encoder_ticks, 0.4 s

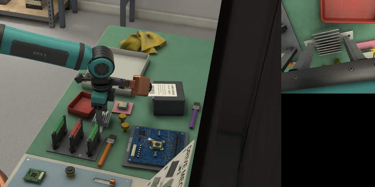R joints -24 3 104 0 73 16, 624 246 30, 0 0 -100, -14 99 0, 67. Camera 1079 -896 1056, -21 77 -60, 96 29 3
1779,2082,3236,2047,2874,2228,67

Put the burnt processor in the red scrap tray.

1808,2106,3113,2046,2973,2199,48
